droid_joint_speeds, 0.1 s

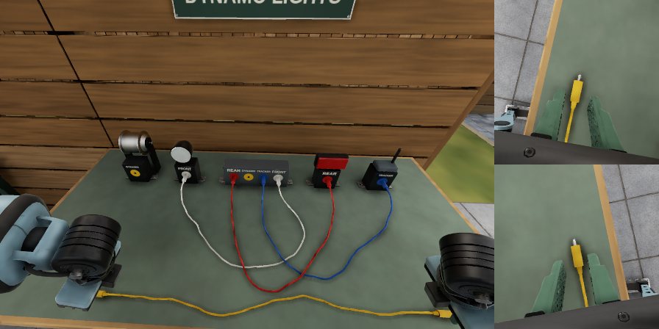R joints 116 72 -123 136 -119 93 -23, 312 -397 49, 2 -42 -91, -100 -3 -1, 28. L joints 113 61 -120 138 -114 96 -10, 308 340 51, 0 42 -91, 100 1 0, 28. Torso joints 464. Base. Camera 161 5 540, 76 4 -65, 6 -100 0

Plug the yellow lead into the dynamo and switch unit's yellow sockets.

[-0.12, -0.01, -0.04, -0.09, -0.11, -0.10, 0.03, 0.75, -0.09, 0.03, -0.05, -0.07, -0.13, -0.08, -0.05, 0.74, 0.000, 0.000, 0.000, 0.00]
